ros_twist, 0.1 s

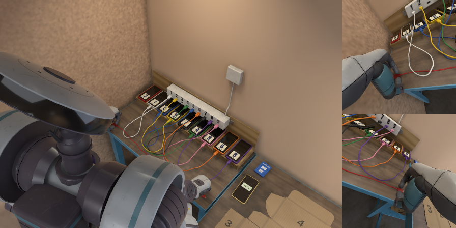R 378 -210 24, 5 -3 -100, 90 -43 5, 5, tips 25 40 134, 26 76 136, 9 55 93. L 571 347 25, 5 0 -100, -100 -1 -5, 5, tips 24 -40 133, 27 -77 135, 9 -54 93. Base. Camera -217 -361 1177, 62 29 -72, 41 -91 -1

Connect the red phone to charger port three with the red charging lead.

right_twist: {linear: {x: 0.052, y: -0.047, z: -0.059}, angular: {x: -0.01, y: 0.01, z: 0.19}}
right_gripper: {position: 0.005}
right_thumb: {thumb_x: 0.000, thumb_y: 0.000, thumb_z: 0.000}
right_index: {index_x: 0.000, index_y: 0.000, index_z: 0.000}
right_middle: {middle_x: 0.000, middle_y: 0.000, middle_z: 0.000}
left_twist: {linear: {x: 0.061, y: -0.003, z: -0.058}, angular: {x: 0.00, y: 0.01, z: -0.17}}
left_gripper: {position: 0.005}
left_thumb: {thumb_x: 0.000, thumb_y: 0.000, thumb_z: 0.000}
left_index: {index_x: 0.000, index_y: 0.000, index_z: 0.000}
left_middle: {middle_x: 0.000, middle_y: 0.000, middle_z: 0.000}
cmd_vel: {linear: {x: 0.000, y: 0.000}, angular: {z: 0.00}}
